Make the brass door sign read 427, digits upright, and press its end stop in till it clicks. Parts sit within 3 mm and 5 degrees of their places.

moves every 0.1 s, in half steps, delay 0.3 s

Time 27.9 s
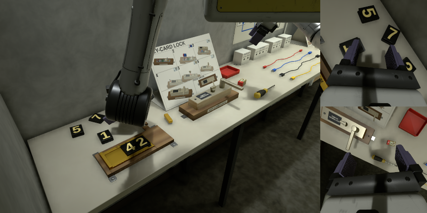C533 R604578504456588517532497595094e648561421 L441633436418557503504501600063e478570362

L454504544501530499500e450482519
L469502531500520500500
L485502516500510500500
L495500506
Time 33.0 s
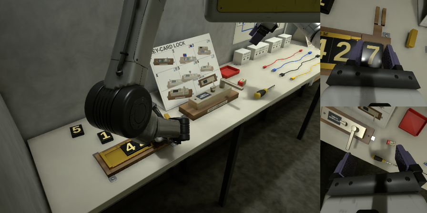C533 R605578504456588517532497595094e648561421 L488640418452557566581500559049e477557338

L463502472
L468502476500498500510
L481502485500498500509e484492499
L494502495
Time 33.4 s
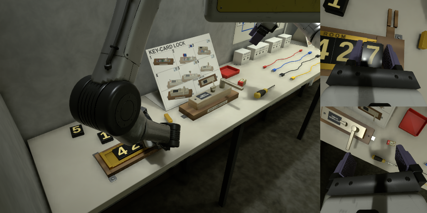C533 R604578504456588517532497595094e648561421 L479640412452557566581500559049e471553335

hold
hold
hold
hold
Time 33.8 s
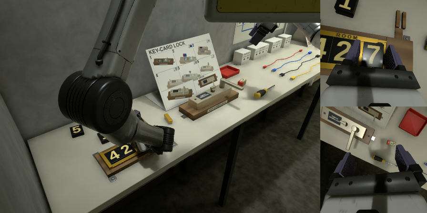C533 R604578503456588517532497595094e648561421 L475641408452558566580500559059e468551335

hold
L500498500496500507500
L500494500489500515500
L501492501485500519500
L500492500484500521500
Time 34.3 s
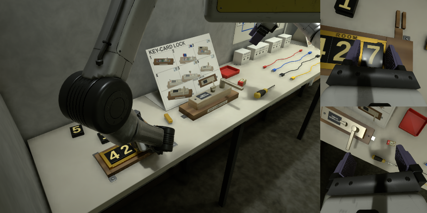C533 R604578504456588517532497595094e648561421 L475641409451557566580500559058e468551335

L496494496488500516500
L488496492495500509500
L482498487
L481500485499500501500
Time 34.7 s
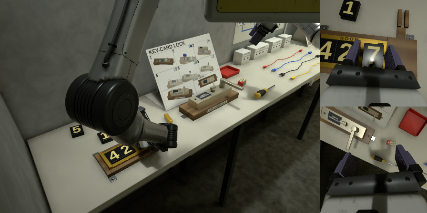C533 R604578504456588517532497595094e648561421 L475639409444557560579516559058e472552334

L487500491
hold
hold
hold
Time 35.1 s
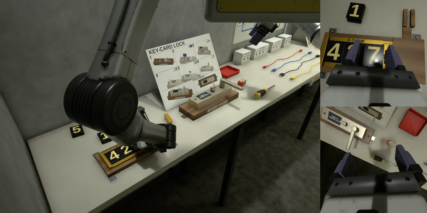C533 R604578503456588517532497595094e648561421 L472639406442556559579521558058e471551333

L497476500
L500454506500504500500
L509458517501520499500
L521474533501536496504e445480512
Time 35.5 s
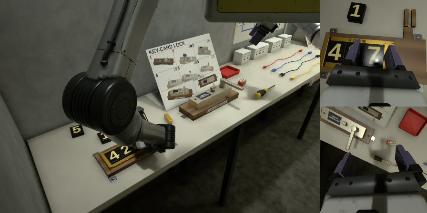C533 R605578504456588517532497595094e648561421 L472638406442556559579521558058e471551333

L529488543501546496500e435486530
L532496545503552494507
L535502545501552493500
L535502545498552493504
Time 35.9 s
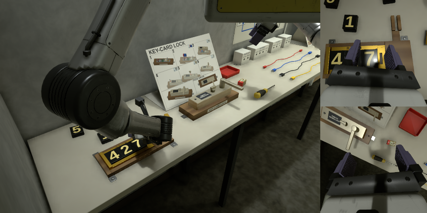C533 R605578503456588517532497595094e648561421 L475630411455557569589519542058e464546332

L535502545498552493500
L535502545498552493503
L534502542497552494500
L534502542497552494503
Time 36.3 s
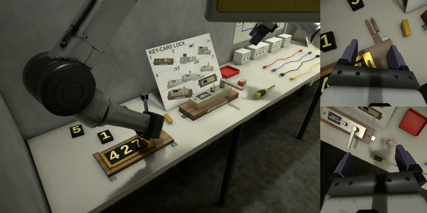C533 R605578503456588517532497595094e648561421 L482631421487558580599514505069e451545341

L534502542497552494500
L533500541497552494500e458498575
L534500540497552494500e462498579
L533500538496552496500e468496585
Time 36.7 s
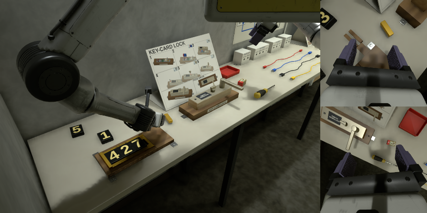C533 R604578503456588517532497595094e648561421 L489631429517559579595511472075e440544354

L533502535494550495500e466492605
L530502533496546496500
L524502530496542499500
L520500526494538497500
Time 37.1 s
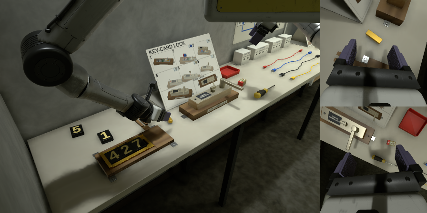C533 R604578503456588517532497595094e648561421 L497631438550560562575506434075e433544371

L518500525494534497500
L516500521496530499500
L515500516496526499500
L509500511497518500500
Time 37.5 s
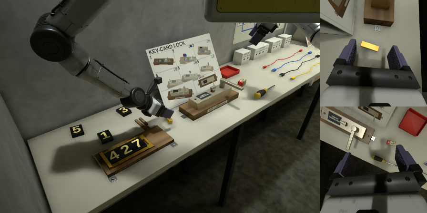C533 R604578503456588517532497595094e648561421 L502632444566561544554502416075e427540399

hold
L501500499
hold
hold
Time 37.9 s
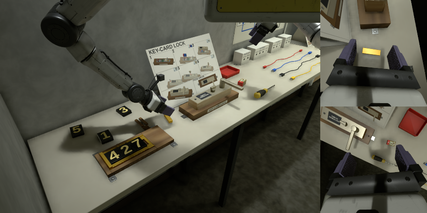C533 R604578504456588517532497595094e648561421 L505632448573562529537500407075e428536418

hold
L507514501e512508516
L514528505e522518526
L517534508e528524526
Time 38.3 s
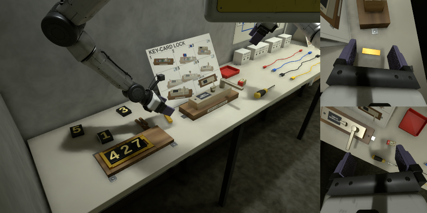C533 R604578504456588517532497595094e648561421 L505632448573562529537500407075e428536418

L510534504e526522522
L504530501
L501526501
L500516500
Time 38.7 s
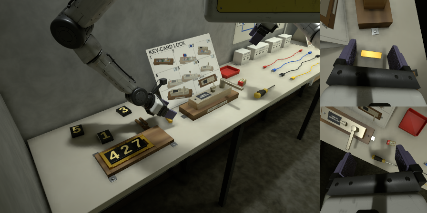C533 R605578504456588517532497595094e648561421 L507638449573562529537500407075e432539422

hold
hold
L499500501500500500472
hold
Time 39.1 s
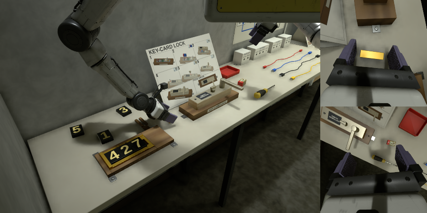C533 R605578504456588517532497595094e648561421 L508642449573562529537500407075e436542425

hold
hold
hold
hold
hold
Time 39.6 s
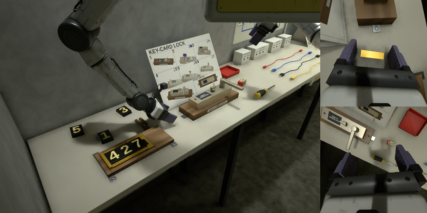C533 R604578504456588517532497595094e648561421 L508642449573562529537500407069e436542425

hold
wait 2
L500474500
L495450493
L479446467500494500500
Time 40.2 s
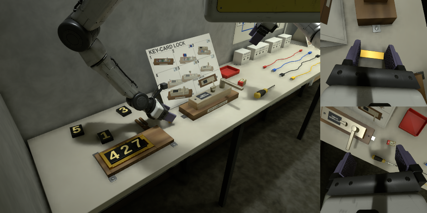C533 R604578503456588517532497595094e648561421 L508642449573562529537500407057e436542425

L465458435499486499500
L452476413500482497500
L448492406501480499500
L446500407500480500500
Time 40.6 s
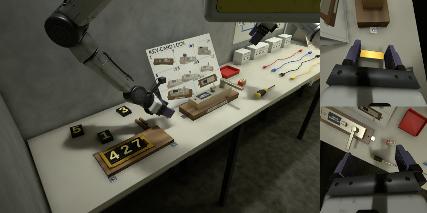C533 R604577504456588517531497595094e648561421 L505633444572562531540500408057e430537420

L448502409500480500500
L456508421500484500500
L466518439500488500500
L483524468
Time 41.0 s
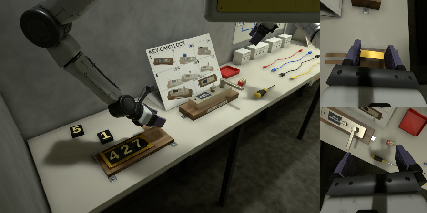C533 R605578503456588517532497595094e648561421 L493631424567562541553500415057e422532404

L495522490
L501514501
hold
hold
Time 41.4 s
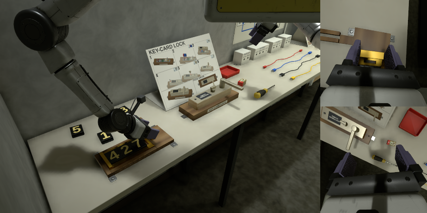C533 R604578503456588517532498595094e648561421 L487634414564561546559500419057e422533398

hold
L488502492
L478504485
L478506485
L485508489
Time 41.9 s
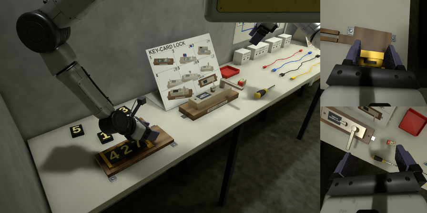C533 R604578503456588517532497595094e648561421 L488636414564561546559500419057e423534398

L494510495
L499510499
L499506501
hold
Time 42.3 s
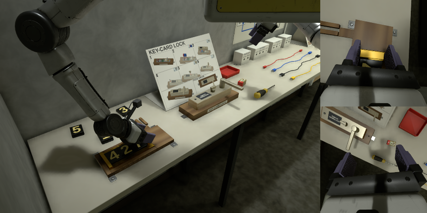C533 R604578504456588517532497595094e648561421 L484638411564561546559500419057e423534397

L500500500
hold
L500500500
L500504500
L501508501
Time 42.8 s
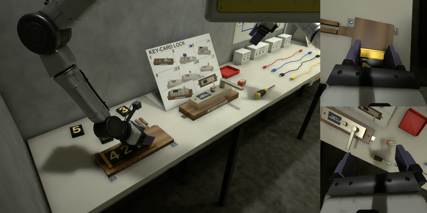C533 R604578503456588517532497595094e648561421 L483639411564561546559500419057e423535397

L501510501
L503512503
L503512503
hold
hold
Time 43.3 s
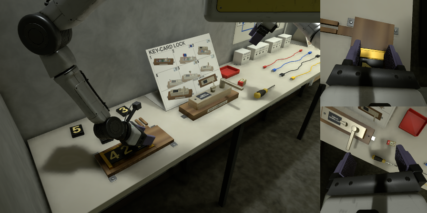C533 R604578503456588517532497595094e648561421 L483640411564561546559499419057e424536397

L500502500
L499496499
L499494499
hold
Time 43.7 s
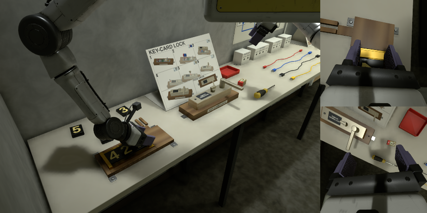C533 R604578503456588517532497595094e648561421 L483640411564561546559499419057e424536397

hold
hold
L496494499
hold
hold
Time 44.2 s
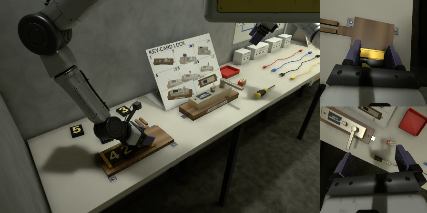C533 R605578504456588517532497595094e648561421 L484640411564561546559500419057e424536397

hold
L499488499
L500482500
L499486501
hold
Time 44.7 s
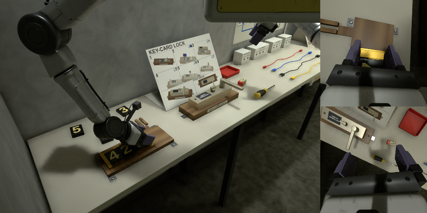C533 R605578504456588517532497595094e648561421 L483639411564561546559500419057e423535397

hold
hold
L501502501
L501508501
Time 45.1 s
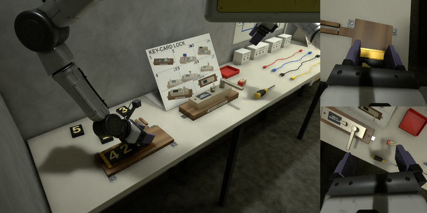C533 R605578503456588517532497595094e648561421 L483637411564562546559500419057e422534397

L503510503
L501510501
L500504503
hold
hold
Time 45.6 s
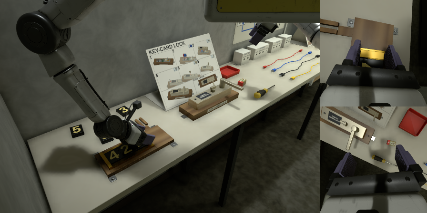C533 R604578503456588517532497595094e648561421 L484639411564562546559500419057e423535397

L501502501
L503506503
L504510504
L504514504
L504516504
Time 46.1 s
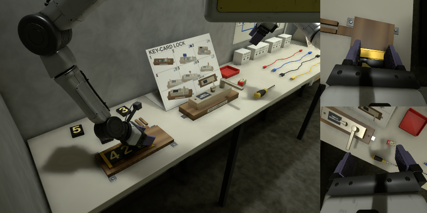C533 R604578503456588517532497595094e648561421 L484640411564562546559500419057e424536397

hold
L504512504500498503500
hold
hold
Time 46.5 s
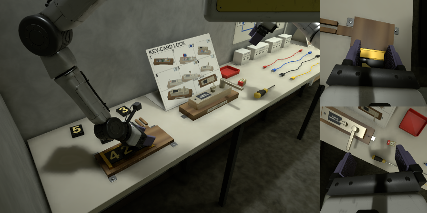C533 R604578503456588517532498595094e648561421 L484640411564561546559499419058e424536397

L503506503
L501502501
L499498501
L497494500
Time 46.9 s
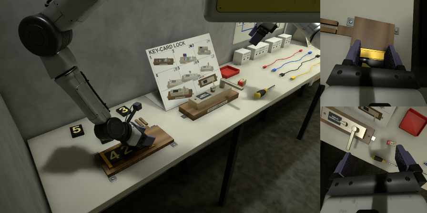C533 R604578503456588517532498595094e648561421 L484640411564561547559500419057e424536397

L497492500500500500500
hold
hold
hold
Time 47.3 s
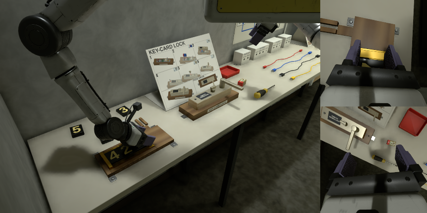C533 R605578503456588517532497595094e648561421 L484640411564561547559500419057e424536397

L499482499
L500470500
L499466501
L500466503
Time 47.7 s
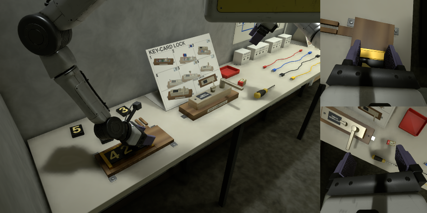C533 R605578503456588517532497595094e648561421 L484639411564561547559500419057e424536397

L501476501
hold
hold
hold
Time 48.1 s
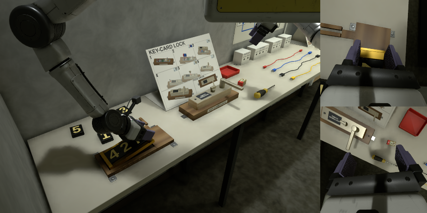C533 R605578503456588517532497595094e648561421 L483633411564562547559500419057e421531397

L499510501
L500524503
L500526500
L497520497
L496514496e509514508
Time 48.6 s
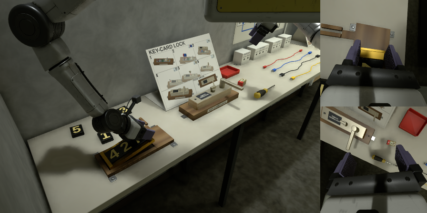C533 R604578503456588517532497595094e648561421 L484633411564562547559500419057e421531397

L493510496e506510505
hold
L494510497
hold
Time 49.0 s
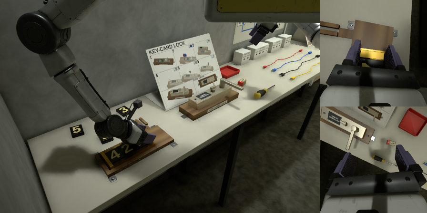C533 R605578504456588517532497595094e648561421 L484638411564561547559500419057e423535398

hold
L494502497
L493496496
L491492495
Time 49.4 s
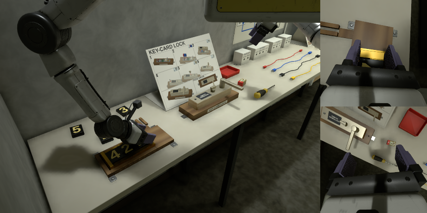C533 R604578504456588517532497595094e648561421 L484638411564560547559500419057e423535398

L490492493
L491494495
hold
hold
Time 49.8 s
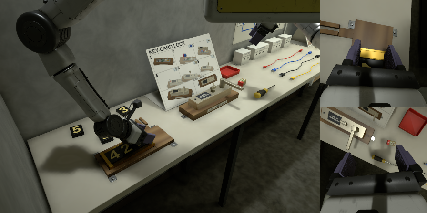C533 R605578504456588517532497595094e648561421 L484637411564561547559500419057e423534397

hold
L493498493
L490498493
hold
L491498495
hold
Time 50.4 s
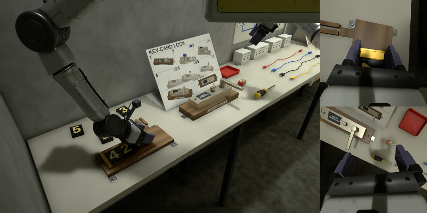C533 R605577504456588517532497595094e648561421 L483637411564561547559500419057e423534397

hold
L491502495
L491506495
L493506496
L494506497
L496506499
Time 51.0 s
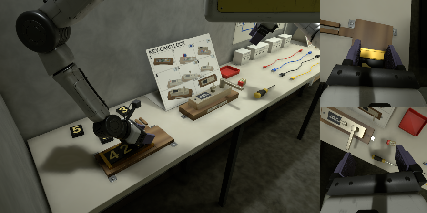C533 R605578504456588517532497595094e648561421 L483638411564561547559500419057e423534397

L499504499
L499500499
L499500499
hold
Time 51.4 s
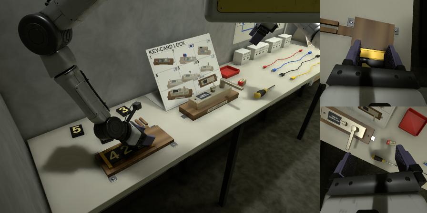C533 R605578504456588517532497595094e648561421 L483640411564561547559500419057e424536397

hold
L500502500500500500515
L500500500
hold
L501500501
hold
L501496501500500500514
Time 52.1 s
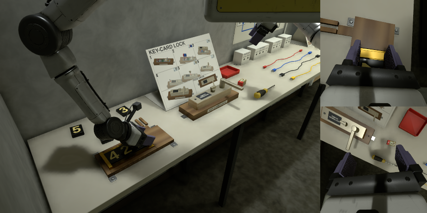C533 R604578504456588517532497595094e648561421 L483640411564561547559500419060e424536397

L500480500
L496462499500500500513
L486442492
L477430484
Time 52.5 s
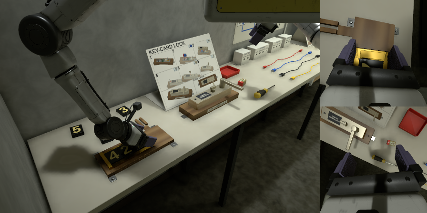C533 R605578503456588517532497595094e648561421 L484640411564561547559500419081e424536397

L466432475
L462440470
L466456475
L477470481
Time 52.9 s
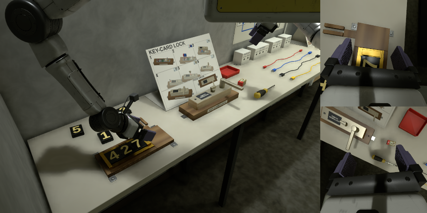C533 R604578504456588517532497595094e648561421 L481628409563562547559500419094e418526397

L490484491
hold
L500500500
hold
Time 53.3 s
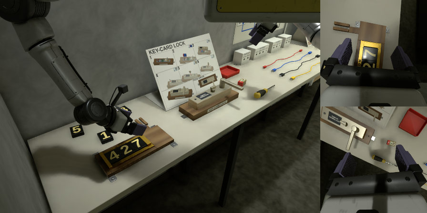C533 R604578504456588517532497595094e648561421 L474618404564562547559500419094e414515398

hold
hold
hold
hold
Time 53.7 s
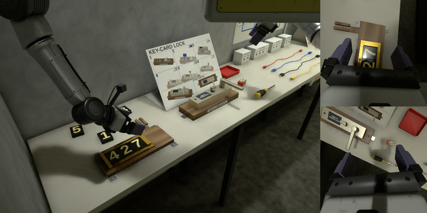C533 R604578503456588517532497595094e648561421 L473617404564561547559500419094e414515398

hold
hold
hold
hold
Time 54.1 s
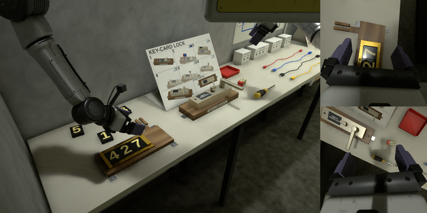C533 R604578503456588517532497595094e648561421 L473617404564561547559500419094e414515398

done
